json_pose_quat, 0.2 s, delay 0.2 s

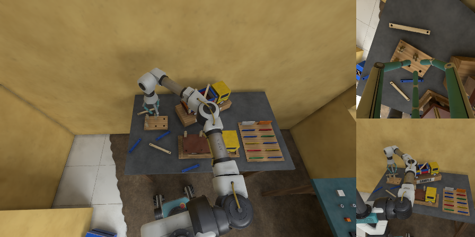R 688 -9 918, -1 -1 -100, -23 -97 1, 30, tips 0 -22 200, 19 10 199, -19 11 200. Base. Camera 109 -21 1810, 48 -13 -87, -26 -97 0
{"arm": {"position": [0.688, -0.009, 0.918], "rotation": [0.004, 0.993, -0.116, -0.007], "gripper": 0.030, "thumb": [0.000, -0.022, 0.200], "index": [0.019, 0.010, 0.199], "middle": [-0.019, 0.011, 0.200]}, "base": [0.000, 0.000, 0.000]}

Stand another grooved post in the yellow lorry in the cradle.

{"arm": {"position": [0.695, -0.004, 0.907], "rotation": [0.003, 0.993, -0.116, 0.000], "middle": [-0.019, 0.010, 0.199]}}
